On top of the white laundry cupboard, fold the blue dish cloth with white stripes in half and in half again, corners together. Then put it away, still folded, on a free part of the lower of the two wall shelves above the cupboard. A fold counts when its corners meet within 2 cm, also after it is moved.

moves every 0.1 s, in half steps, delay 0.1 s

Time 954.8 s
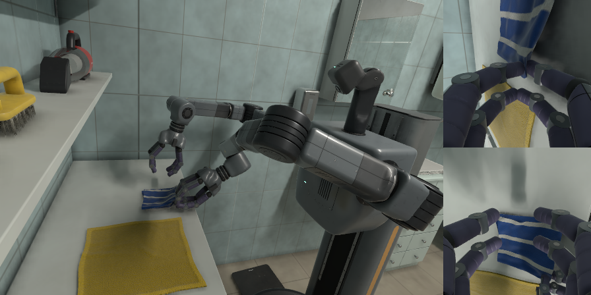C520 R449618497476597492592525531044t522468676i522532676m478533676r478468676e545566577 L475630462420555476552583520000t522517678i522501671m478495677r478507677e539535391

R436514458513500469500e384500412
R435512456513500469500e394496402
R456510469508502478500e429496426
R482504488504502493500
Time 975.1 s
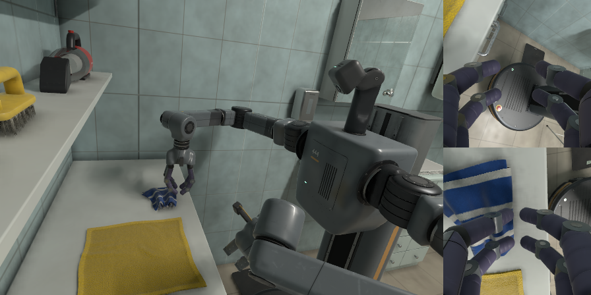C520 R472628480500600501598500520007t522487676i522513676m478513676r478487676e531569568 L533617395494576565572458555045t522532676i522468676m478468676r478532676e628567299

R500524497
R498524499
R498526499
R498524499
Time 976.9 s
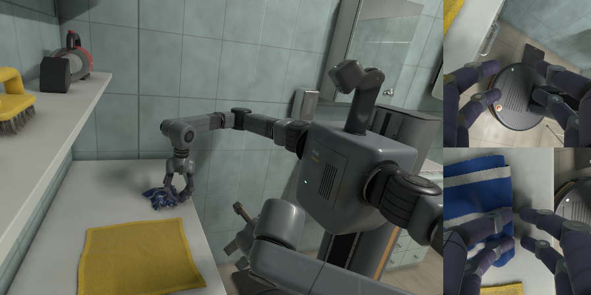C520 R472636480499600501598501521007t522486676i522513676m478513676r478487676e531571568 L533617395494576565572458555045t522532676i522468676m478468676r478532676e628567299

R539504519498486499500t500499501r500498501
R542504519500486497500r500499501
R540504518500488497500r500500501
R537506515500488497500t500501500
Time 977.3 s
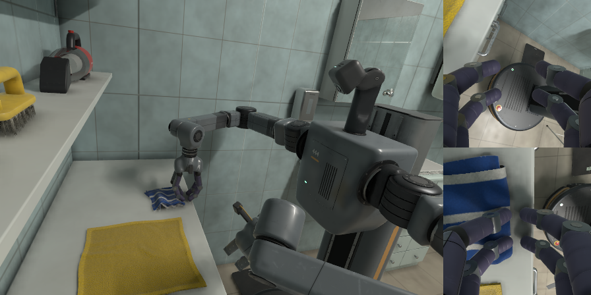C520 R480636484499600500595501530009t522484677i522513676m478513676r478484677e537569572 L533617396494576565572458555045t522532676i522468676m478468676r478532676e628567299

R525506510t500502500r500501500
Rr500502500
hold
hold
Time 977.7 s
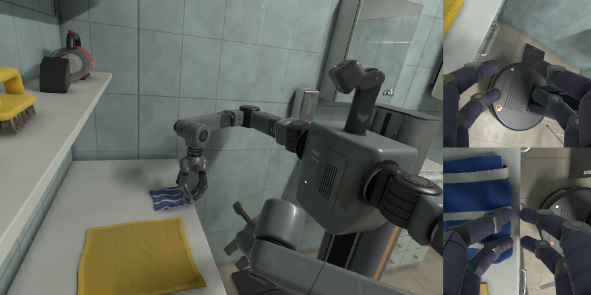C520 R484636485499600500594501534007t522486677i522513676m478513676r478485677e542568575 L533617395494576565572458555045t522532676i522468676m478468676r478532676e628567299

Rt500501499r500501499
hold
L493498505494502501500t500494500i500505500m500506500r500494500
L469496516483508504500t500488500i500512500m500512500r500488500
Rt500499500 L449496528474512507500t500488500i500512500m500512500r500488500
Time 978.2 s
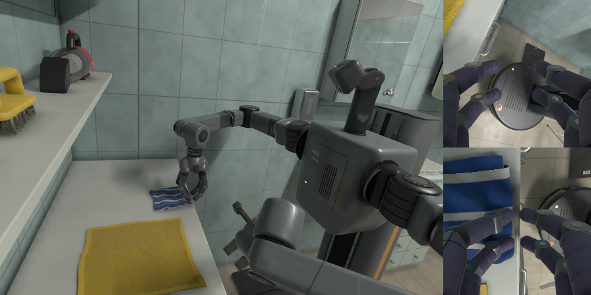C520 R484636485499600500594501534006t522487676i522513676m478513676r478487676e541568575 L532617396495577564573460555043t522531676i522469676m478469676r478531676e627567299

L440496531470514509500t500488500i500512500m500513500r500488500
L440494531468516510500t500498499i500503499m500503499r500497499
Rt500498501 L442494532468516510500t500491496i500512495m500513495r500487495
Rr500499501 L442494532470514509500t500497500i500504500m500504500r500496500e394460534
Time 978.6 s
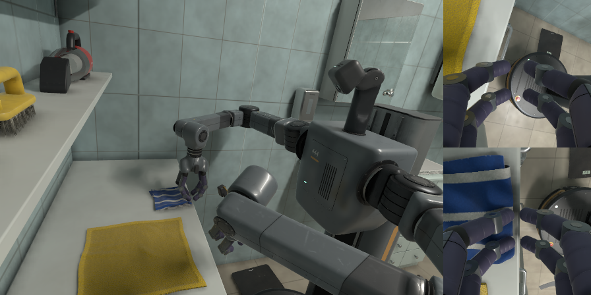C520 R484636485500600500594500534006t522488675i522513676m478513676r478487675e541568575 L522616401496587549580473554016t522517676i522482676m478482676r478518676e603564301

L443494531470514509500t500494498i500509497m500510497r500491497e400458542
Rt500498501r500499501 L443494531468514510500t500488495i500518492m500519492r500482492
L443496531468516510500t500503501i500497501m500497501r500503501
Rt501498502 L442496532468516510500t500500501i500501501m500503500r500497500
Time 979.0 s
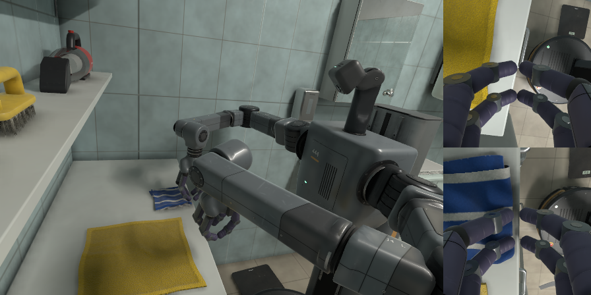C520 R484636485500600500594500534006t522487675i522513676m478513676r478487676e541568575 L507615407494597525588493547000t522509673i522493671m478493672r478508672e580556310

L442496532470514511500t500506503i500492504m500495503r500506503
L441498534471514510500t500498500i500502500m500503499r500497499
L440502541476512506500t500502502i500496503m500495502r500504502
Rt500497501r500499501 L435510553483510502500t500501501i500497502
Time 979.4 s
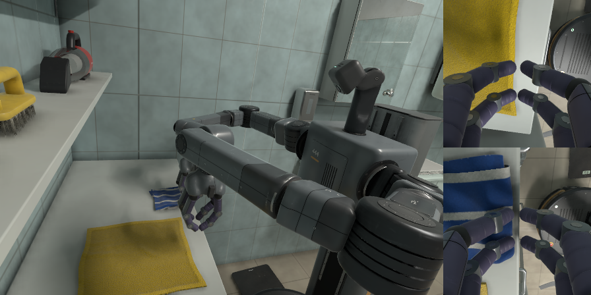C520 R484636485500600500594500534006t523487676i522513676m478513676r478487676e541568575 L494615414489599503593509536004t522513675i522489674m478491674r478511674e562548325

L429518563491506498500
L429522571499502494500
Rr500498501 L430524575504500493500e448518584
L430524575505498494500e453518591
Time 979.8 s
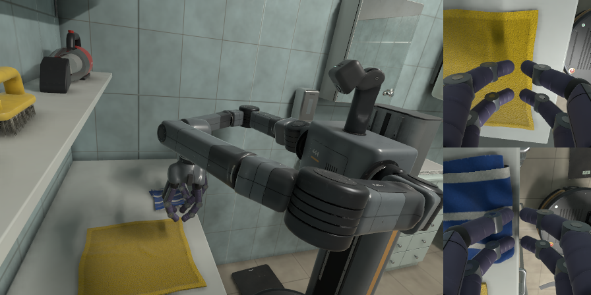C520 R484636485500600500594500534007t522487676i522513676m478513676r478487676e541568575 L481617425491599495595510531008t522514676i522487676m478487676r478513676e547548344

Rr500498500 L429524573505498494500
L430526572505500494500
L438528568505500494500
Rt500497501 L453534560504500495500
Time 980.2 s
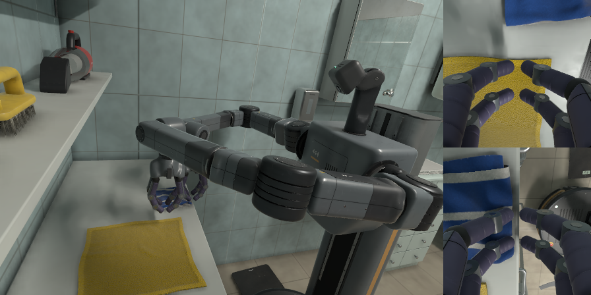C520 R484636485500600500594500534007t522487676i522513676m478513676r478487676e541569575 L464623443499600498595502532008t522514676i522486676m478487676r478513676e537553367

L474538544
Rr500498501 L490540528
L495534512
Rt500497501 L496528505
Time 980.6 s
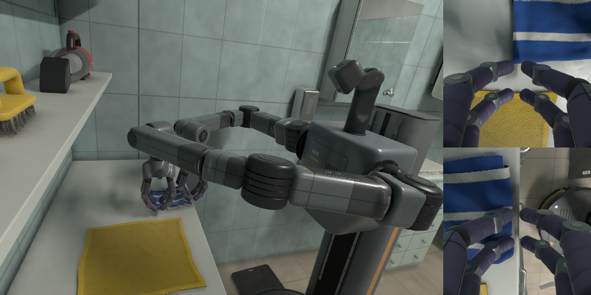C520 R484636485500600500594500534007t522487676i522513676m478513676r478486676e541568575 L458631454501600499595499532008t522514676i522486676m478487676r478513676e534559382

L497526500
L500524500
L500514500
hold
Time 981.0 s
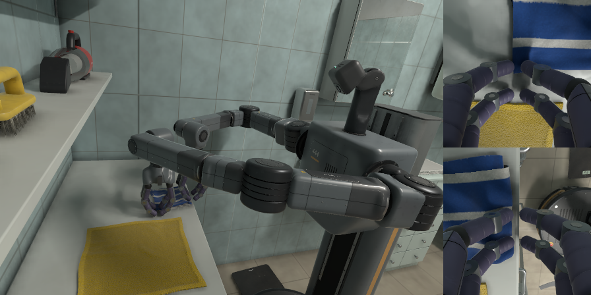C520 R484636485500600500594500534007t522486676i522513676m478513676r478486676e541568575 L457636454501600499595499532008t522514676i522486676m478487676r478513676e534562382

hold
hold
Rr500499500 L498504499
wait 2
L497504497t500502501
Rr500500501 L493504496
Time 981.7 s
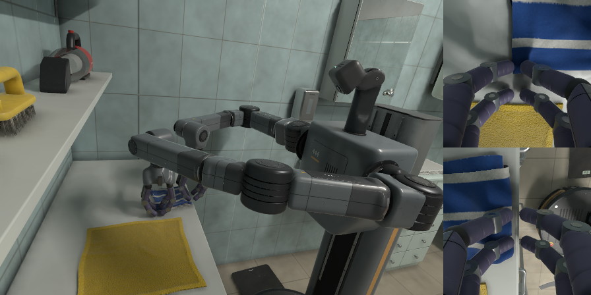C520 R484636485500600500594500534007t522486676i522513676m478513676r478486676e541568575 L457636454501600500595499532007t522513675i522486676m478487676r478513676e534562382

L488504495499500502500
L485506496
L487506494
Lt499500501
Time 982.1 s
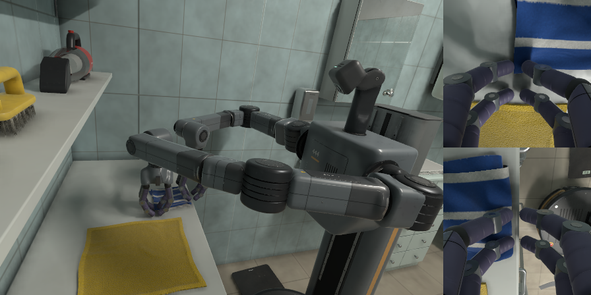C520 R484636485500600500594500534007t522486676i522513676m478513676r478486676e541568575 L456636454500600500595500532009t522515676i522486676m478487676r478513676e534562383

Rt499498500
hold
L497506497t500499500
Rt500499501 L497506497
Rr500499500
hold
Rt501500501
L497506497
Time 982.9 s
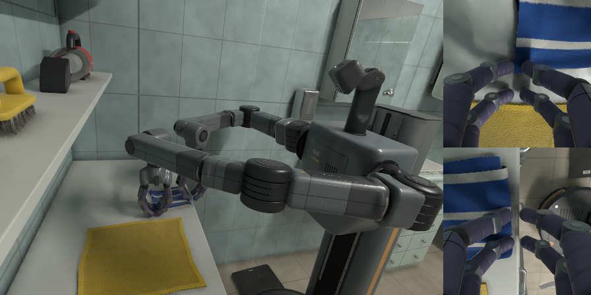C520 R484636485500600500594501534008t522486676i522513676m478513676r478486676e541568575 L455636453500600500595500532008t522514676i522486676m478487676r478513676e534563383

hold
L497504497t500499500
L497504497t500499499
L494506498
Rt500499500 Lt500499499
hold
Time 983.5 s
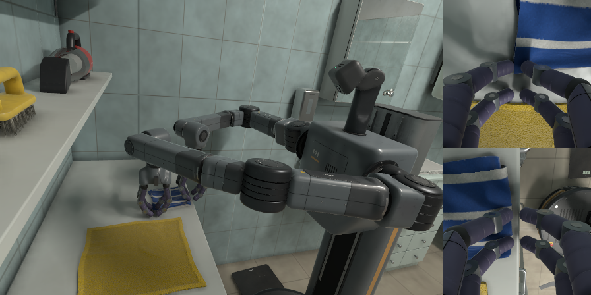C520 R484636485499600500594501534007t522486676i522513676m478513676r478486676e541568575 L454636453500600500595500532008t522514676i522486676m478487676r478513676e534563384

L497504497
Rr500501500
Rt501500500 Lt501499501
hold
hold
hold
Rt499500500
hold
Lt499500500
hold
hold
Rr500499500
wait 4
Rt501500500
hold
hold
hold
Lt500501500
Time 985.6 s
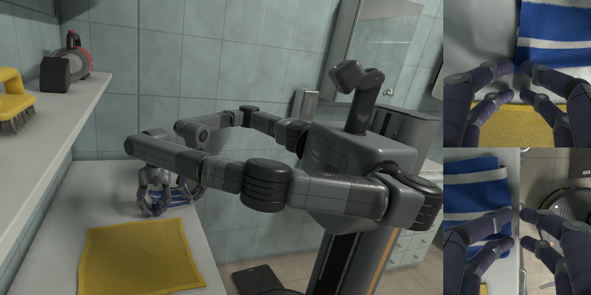C520 R484636485500600500594501534007t522486676i522513676m478513676r478486676e541569575 L454636453500600500595500532007t522513676i522486676m478487676r478513676e534563384

Rt500500501
Rr500500501
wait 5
Rt499500500 Lt501500500
Rr500500499
hold
hold
Rt500499500 Lt500500501
hold
Lt499500501
hold
Rt501500500 L500492500
L500476500
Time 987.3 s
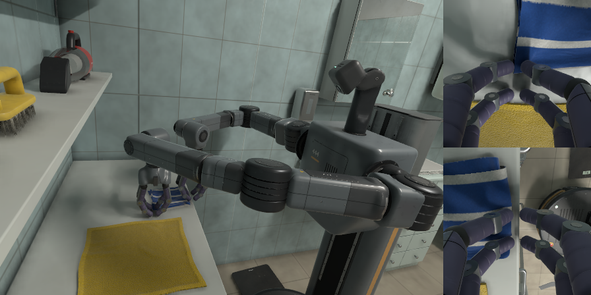C520 R484636485500600500594501534007t522486676i522513676m478513676r478487675e541568575 L454636453500600500595500532008t522513676i522486676m478487676r478513676e534563384

Rr500500501 L504460495499500502500
Rt500499501 L513454487t500500499
L528454469497500503500
L546458447499500504500
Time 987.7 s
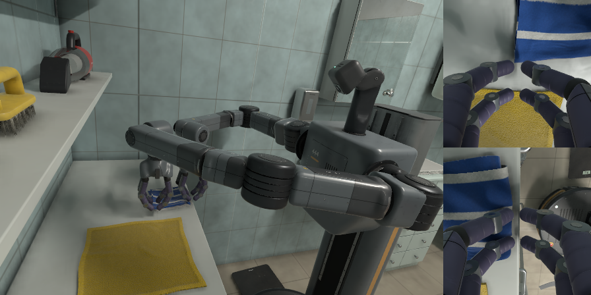C520 R484636485500600500594500534007t522487676i522513676m478513676r478487676e541569575 L456627451499600499595502532008t522514676i522486676m478487676r478513676e534559381

Rr500499500 L562464434502498504500
L574472429507494501500
Rt500498501 L580480431515490497500
L585490435524486494500
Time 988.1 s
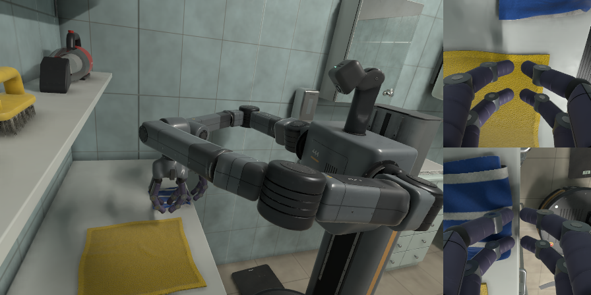C520 R484636485500600500594500534007t522487676i522513676m478513676r478487676e541568575 L470620437495600502594504535008t522514676i522486676m478487676r478513676e540552358

L586498436528484492500
L585498438528484492500
L587498439528486492500e589530392
Rr500499501 L587498439528486492500e603528398
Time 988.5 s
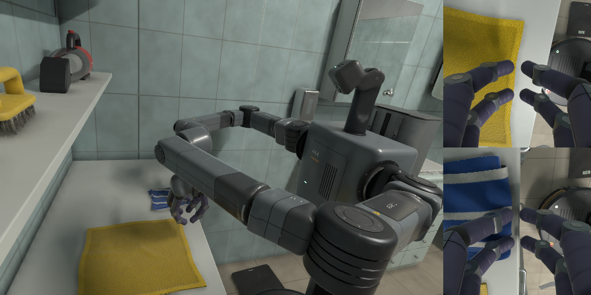C520 R484636485500600500594500534007t522487676i522513676m478513676r478487676e541568575 L489619424497598522589493545008t522514676i522486676m478487676r478513676e555557330

L587500439528484492500
L587500439528484492500
L583498441528486492500
L581500443528486492500
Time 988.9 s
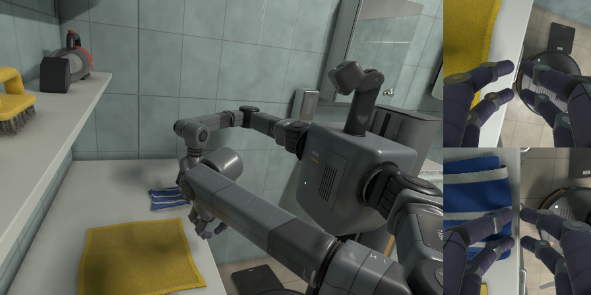C520 R484636485500600500594500534007t522487676i522513676m478513676r478487676e541569575 L508618412496591541583480552008t522514676i522486676m478487676r478513676e580564310

L580502444526486493500
L579500446525486492500e639510470
L576500446525486492500e647502482
L568500452524488494500
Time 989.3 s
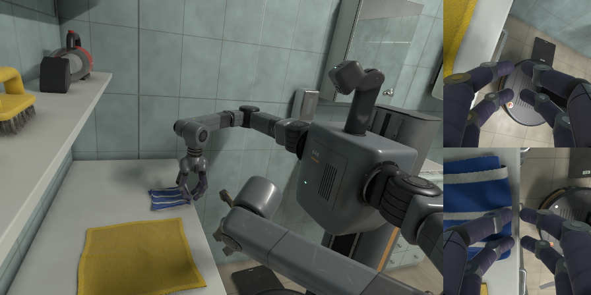C520 R484636485500600500594500534007t522487676i522513676m478513676r478487676e541569575 L524617402495583556577467555008t522514676i522486676m478487676r478513676e610569300

Rr500498500 L541502472514494496500
hold
hold
hold
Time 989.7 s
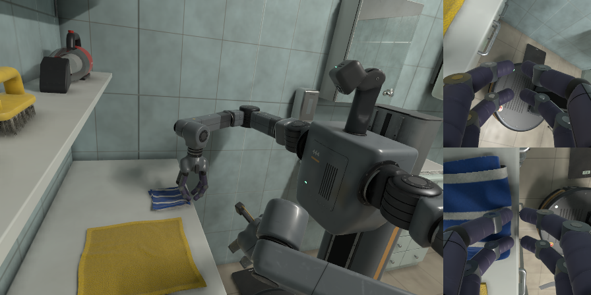C520 R484636485500600500594500534007t522486676i522513676m478513676r478486676e541569575 L533617396493576564573460556008t522514676i522486676m478487676r478513676e629568299

Rr500499500
hold
L500500497
Rr500501500 L500500497
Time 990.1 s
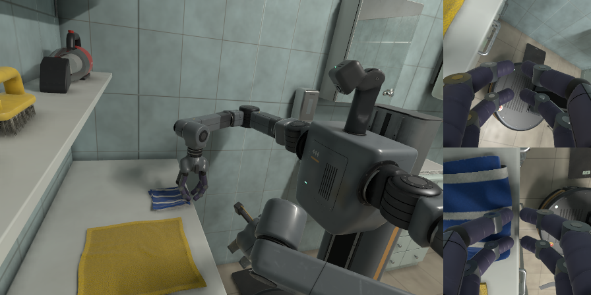C520 R484636485500600500594500534007t522486676i522513676m478513676r478485676e541569575 L533617396494576564573459556008t522514676i522486676m478487676r478513676e629569299

hold
hold
R500484500
R500470500 L500500500
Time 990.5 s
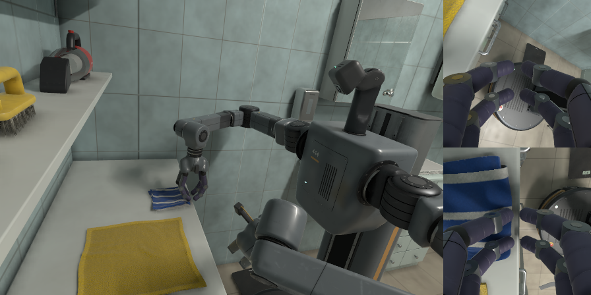C520 R484636485500600500594500534007t522486676i522513676m478513676r478486676e541569575 L533617395494576564573459556008t522514676i522486676m478487676r478513676e629568299

R502476501
Rt500501499
hold
hold
